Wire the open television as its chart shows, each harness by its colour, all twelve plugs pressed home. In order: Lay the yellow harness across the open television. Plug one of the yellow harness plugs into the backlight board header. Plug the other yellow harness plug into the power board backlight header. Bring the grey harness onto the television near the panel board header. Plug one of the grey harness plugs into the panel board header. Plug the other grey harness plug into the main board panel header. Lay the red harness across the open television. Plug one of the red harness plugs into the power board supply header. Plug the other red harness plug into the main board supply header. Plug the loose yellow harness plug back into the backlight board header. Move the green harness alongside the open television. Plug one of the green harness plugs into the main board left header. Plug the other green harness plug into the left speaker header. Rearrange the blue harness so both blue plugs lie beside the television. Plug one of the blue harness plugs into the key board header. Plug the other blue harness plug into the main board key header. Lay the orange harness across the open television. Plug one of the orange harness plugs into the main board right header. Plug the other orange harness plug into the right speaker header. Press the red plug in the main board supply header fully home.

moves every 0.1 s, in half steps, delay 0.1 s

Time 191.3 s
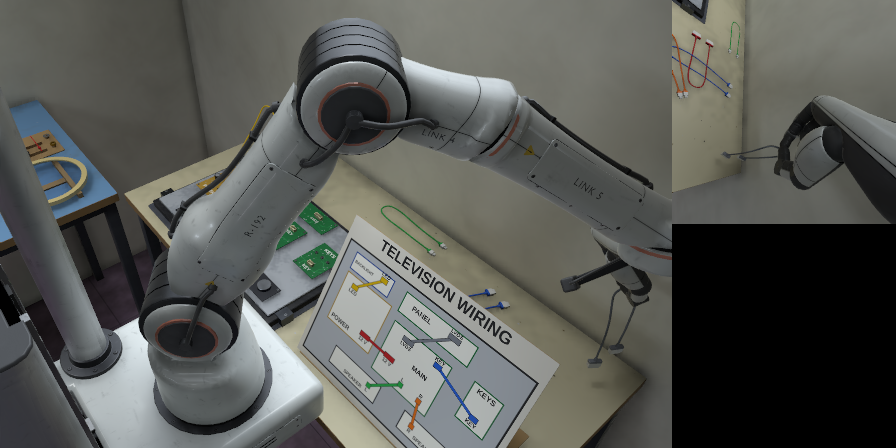C543 R617680405544590500499500600000t525558655i526574657m510564589r486560580l469559572e503572371

hold
hold
hold
hold
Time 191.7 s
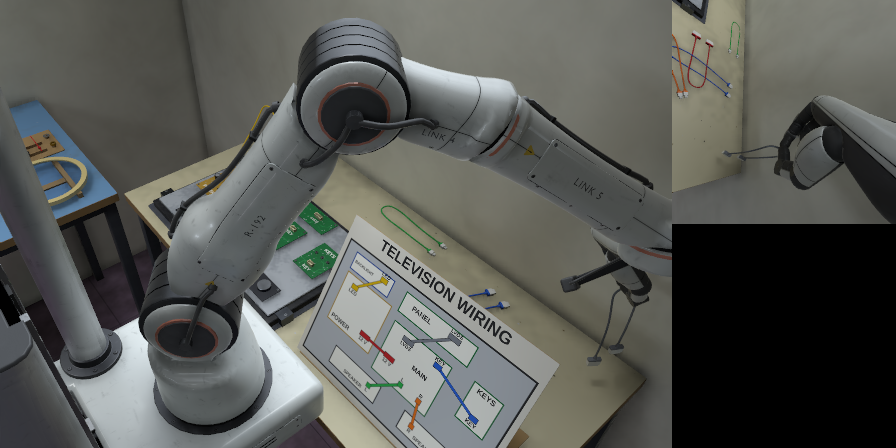C543 R617680405544590500499500600000t525558655i526574657m510564589r486560580l469559572e503572371

hold
hold
hold
hold
R493500507500500498500
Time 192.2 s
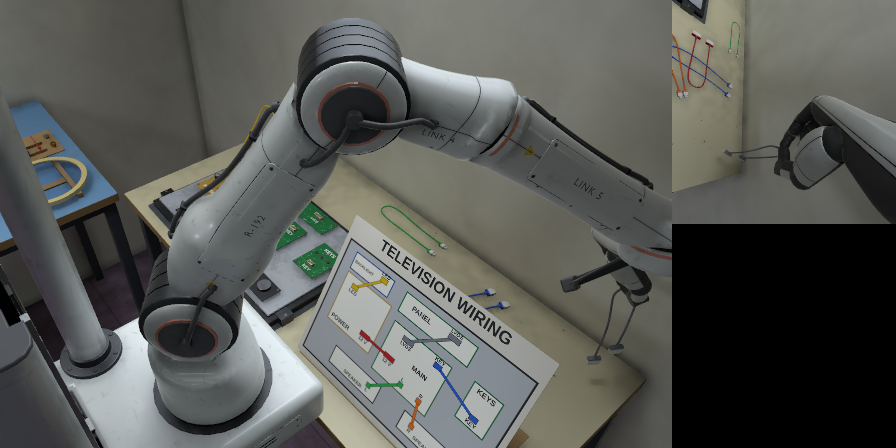C543 R617680405544590500499500600000t525558655i526574657m510564589r486560580l469559572e503572371

R488502519502500496500
R480498532505502494500
R475494543507502493500
R469492559507500491500
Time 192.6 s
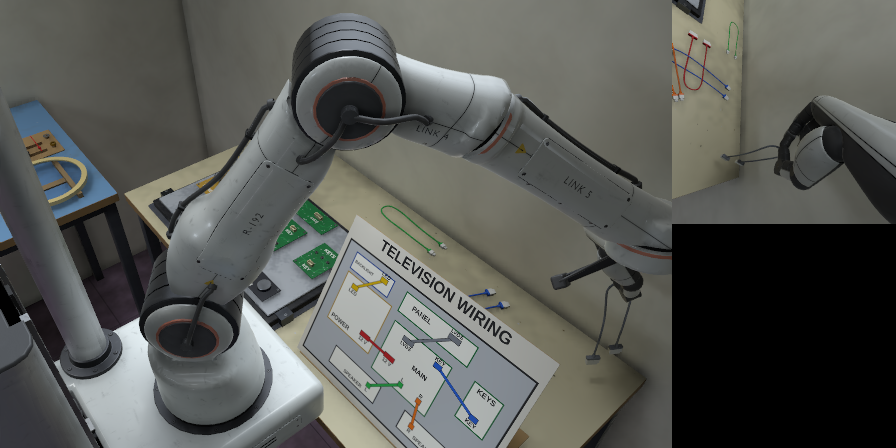C543 R615680411546589502500497600000t525558655i526574657m510564589r486560580l469559572e499570372

R464494570509500489500
R455492579510502487500
R446492586512504487500
R440494588510504487500
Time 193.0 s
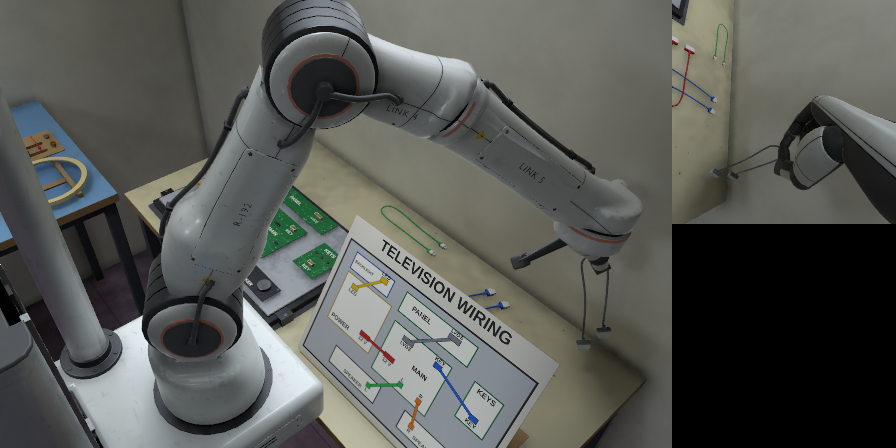C543 R607679428554584507501491600000t525558655i526574657m510564589r486560580l469559572e491566377

R435498589509504489500
R434498587509504489500
R434498585507504491500
R434498581505504493500
